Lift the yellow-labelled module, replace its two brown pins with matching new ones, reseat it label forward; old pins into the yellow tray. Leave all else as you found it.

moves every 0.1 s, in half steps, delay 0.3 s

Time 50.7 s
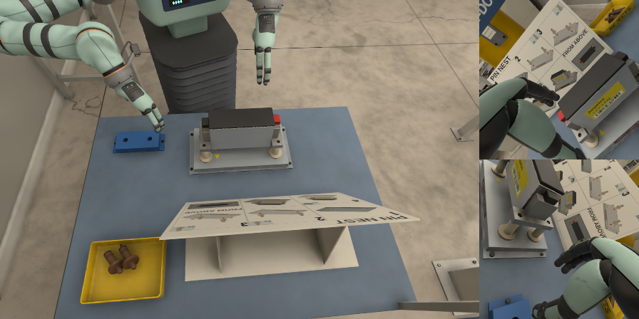C561 R446636356501600500570499429055t512506604i518573606m503573605e357595389 L515608376500600499493501600080t513511603i518412605m503410605e573585441

hold
hold
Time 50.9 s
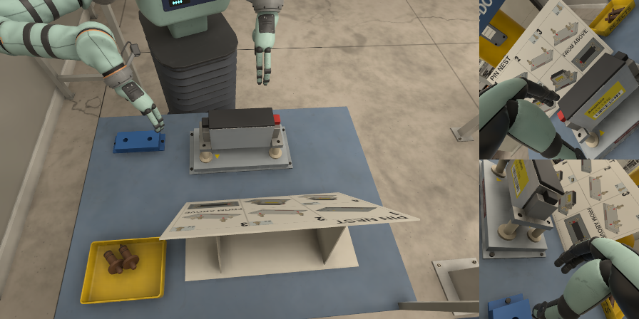C561 R446636356501600500570499429055t512506604i518573606m503573605e357595389 L515608376500600499493501600080t513511603i518412605m503410605e573585441

hold
L500496503
done
